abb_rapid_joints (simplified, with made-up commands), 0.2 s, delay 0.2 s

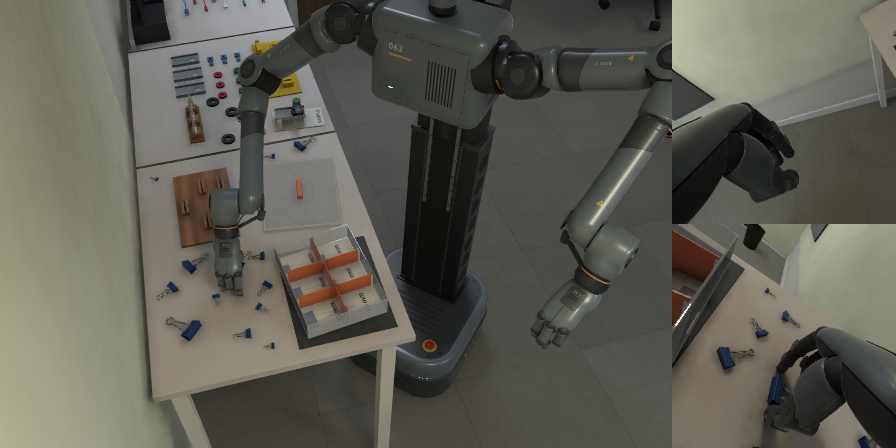R joints 20 54 -52 86 54 -27 2, 557 -278 17, 0 0 -100, 85 52 0, 26, tips 17 17 124, 26 75 125, 6 44 75, -13 40 67. L joints 30 117 -60 119 110 -17 -11, 462 470 260, -1 -1 -100, -96 28 1, 15, tips 17 -31 123, 25 -63 125, 6 -63 125, -13 -41 67. Torso joints 783. Base. Camera 1275 521 1383, -56 -37 -74, -53 85 -3
T_ROB_R: MoveAbsJ [20.4,53.7,-52.4,85.9,53.6,-26.6,2.1], v10, fine, tool0;
T_ROB_R: g_MoveTo 26.2;
T_ROB_R: Set_thumb [16.9,16.9,123.5];
T_ROB_R: Set_index [26.1,75.4,124.6];
T_ROB_R: Set_middle [5.6,43.8,74.6];
T_ROB_R: Set_ring [-13.1,40.2,66.8];
T_ROB_L: MoveAbsJ [29.5,116.6,-60.5,118.6,110.5,-17.4,-10.5], v10, fine, tool0;
T_ROB_L: g_MoveTo 15.2;
T_ROB_L: Set_thumb [17.0,-31.1,123.3];
T_ROB_L: Set_index [24.9,-62.8,124.9];
T_ROB_L: Set_middle [5.6,-62.7,124.9];
T_ROB_L: Set_ring [-13.1,-40.6,66.5];
Set_torso [782.5];
Set_base [0.0,0.0,0.0];

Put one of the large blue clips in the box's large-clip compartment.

T_ROB_R: MoveAbsJ [20.6,52.7,-53.0,84.2,54.0,-25.9,1.2], v40, fine, tool0;
T_ROB_R: g_MoveTo 26.4;
T_ROB_R: Set_thumb [16.6,17.0,123.4];
T_ROB_R: Set_index [26.0,75.6,124.8];
T_ROB_R: Set_middle [5.6,44.1,75.4];
T_ROB_R: Set_ring [-13.1,39.8,67.1];
T_ROB_L: MoveAbsJ [29.5,116.4,-60.3,118.6,109.8,-17.6,-9.8], v10, fine, tool0;
T_ROB_L: g_MoveTo 15.3;
T_ROB_L: Set_thumb [17.2,-31.1,123.3];
T_ROB_L: Set_index [25.3,-63.2,124.7];
T_ROB_L: Set_middle [5.6,-62.6,124.9];
T_ROB_L: Set_ring [-13.3,-40.6,66.6];
